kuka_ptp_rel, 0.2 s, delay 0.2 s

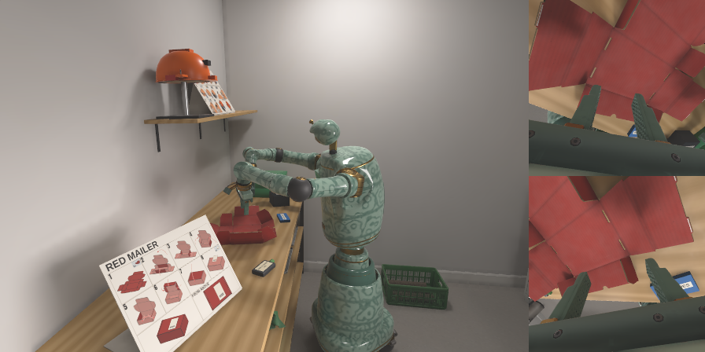R joints 109 44 -84 100 -106 98 45, 534 -147 179, 4 32 -95, -30 -90 -32, 74. L joints 111 39 -88 88 -103 99 35, 571 150 181, 2 -32 -95, 27 -91 31, 42. Torso joints 226. Base. Camera 562 1565 668, -6 -97 -23, -100 7 -3

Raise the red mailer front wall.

R: PTP_REL {A1 -3.09, A2 -4.79, A3 1.08, A4 3.06, A5 -4.60, A6 -0.22, A7 23.35}
R: GRIP(98.8)
L: PTP_REL {A1 -2.20, A2 -3.48, A3 0.00, A4 -2.71, A5 -2.09, A6 -0.32, A7 15.57}
L: GRIP(42.0)
